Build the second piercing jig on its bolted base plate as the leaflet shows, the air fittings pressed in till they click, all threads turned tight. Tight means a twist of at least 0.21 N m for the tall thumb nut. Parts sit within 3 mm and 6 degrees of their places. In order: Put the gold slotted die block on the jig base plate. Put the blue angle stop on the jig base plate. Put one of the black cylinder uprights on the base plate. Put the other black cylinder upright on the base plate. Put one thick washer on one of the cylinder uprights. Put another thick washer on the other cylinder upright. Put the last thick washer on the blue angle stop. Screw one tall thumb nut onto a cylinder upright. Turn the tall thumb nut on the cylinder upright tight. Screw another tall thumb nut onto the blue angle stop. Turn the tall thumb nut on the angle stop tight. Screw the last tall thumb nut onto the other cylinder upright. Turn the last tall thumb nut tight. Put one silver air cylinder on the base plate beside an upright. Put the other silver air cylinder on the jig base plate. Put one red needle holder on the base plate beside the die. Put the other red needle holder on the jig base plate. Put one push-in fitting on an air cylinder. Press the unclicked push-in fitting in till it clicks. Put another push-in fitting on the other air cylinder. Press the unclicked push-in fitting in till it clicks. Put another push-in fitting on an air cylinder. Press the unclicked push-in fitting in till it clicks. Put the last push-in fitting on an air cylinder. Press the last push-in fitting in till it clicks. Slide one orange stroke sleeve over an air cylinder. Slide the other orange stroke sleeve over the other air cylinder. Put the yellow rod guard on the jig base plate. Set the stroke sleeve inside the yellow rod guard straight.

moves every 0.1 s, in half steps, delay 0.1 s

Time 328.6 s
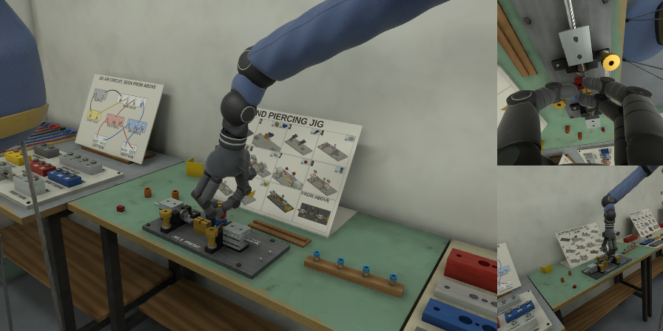C520 R481606477484598513422495438004t500484659i515513661m485508658e571471404

R490520500
hold
hold
hold
hold
hold
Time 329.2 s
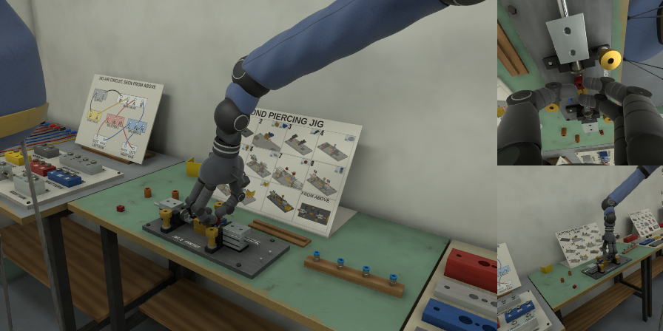C520 R479610477484598514422496438004t500484659i515513661m485508658e570474408

hold
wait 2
R496500497498506498500
R496502497497514493500
R496502499500514492500
R496502499
